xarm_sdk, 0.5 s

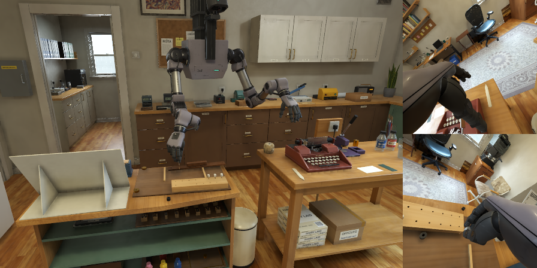R 553 -350 988, 0 0 -100, 79 -61 0, 3, tips 14 36 124, 21 56 126, 5 54 125, -12 41 57, -27 39 53. L 488 351 1126, 0 0 -100, -100 0 0, 96, tips 15 12 123, 26 -105 124, 5 -106 125, -16 -106 122, -40 -102 103. Base. Camera 1654 -631 1478, -90 33 -30, 35 94 -1
right.set_servo_cartesian([553.3, -350.2, 987.7, -180.0, -0.2, 52.1])
right.set_gripper_position(31)
right.move_thumb(14.5, 36.3, 124.4)
right.move_index(21.2, 55.6, 125.6)
right.move_middle(5.0, 54.0, 125.0)
right.move_ring(-11.6, 41.2, 57.3)
right.move_little(-27.4, 38.6, 52.7)
left.set_servo_cartesian([488.5, 350.6, 1125.8, -179.9, -0.1, -90.0])
left.set_gripper_position(850)
left.move_thumb(15.0, 12.0, 123.1)
left.move_index(25.9, -105.4, 124.4)
left.move_middle(5.0, -106.2, 125.3)
left.move_ring(-16.1, -106.4, 121.7)
left.move_little(-39.7, -102.0, 103.2)
base.move(0.0, 0.0, 0.0)

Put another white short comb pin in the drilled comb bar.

right.set_servo_cartesian([487.2, -461.3, 998.6, -179.7, -0.1, 32.9])
right.set_gripper_position(0)
right.move_thumb(16.5, 46.3, 121.3)
right.move_index(20.2, 48.3, 122.8)
right.move_middle(5.0, 50.1, 123.1)
right.move_ring(-11.6, 42.1, 56.2)
right.move_little(-27.4, 39.7, 51.2)
left.set_servo_cartesian([488.1, 350.3, 1125.5, -179.9, -0.1, -90.0])
base.move(-0.1, 0.0, 0.0)
